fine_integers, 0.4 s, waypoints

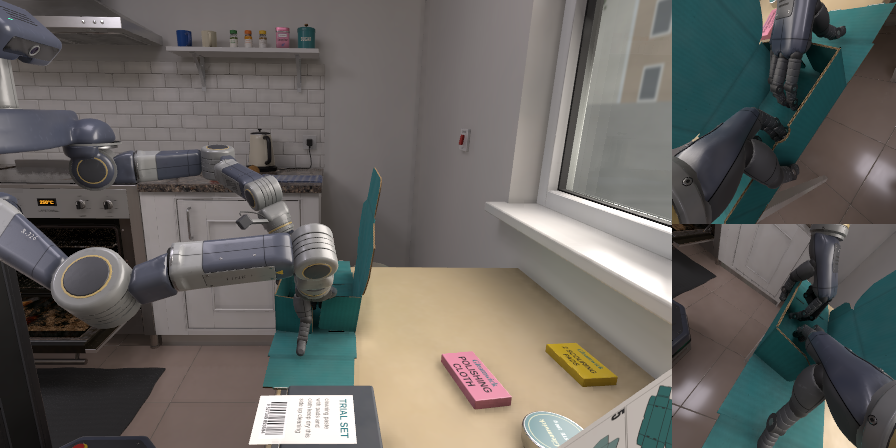R 624 -128 827, -6 2 -100, 4 100 2, 96, tips 15 -36 106, 21 130 107, 5 130 108, -13 131 105, -30 123 86. L 593 24 840, -11 6 -99, -88 46 12, 34, tips 15 -17 124, 24 -64 125, 6 -68 125, -10 -41 64, -21 -39 58. Base. Camera 662 -822 1231, 3 96 -26, 100 -3 1
62376,-12805,82668,-618,-30839,-298,9600,1499,-3616,10642,2072,12977,10721,453,12996,10798,-1274,13068,10470,-3016,12255,8642,59256,2437,83966,15975,-26258,-1645,3372,1548,-1703,12398,2372,-6392,12545,627,-6760,12531,-951,-4088,6436,-2132,-3924,5814,0,0,0

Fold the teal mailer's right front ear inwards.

61785,-12836,82173,-630,-30825,-256,9600,1475,-3596,10660,2079,13020,10690,449,12999,10791,-1286,13059,10430,-3059,12491,8345,58982,2531,83509,15911,-26186,-1855,3277,1558,-1776,12399,2315,-6241,12457,631,-6786,12554,-953,-4089,6450,-2101,-3943,5757,3,6,0
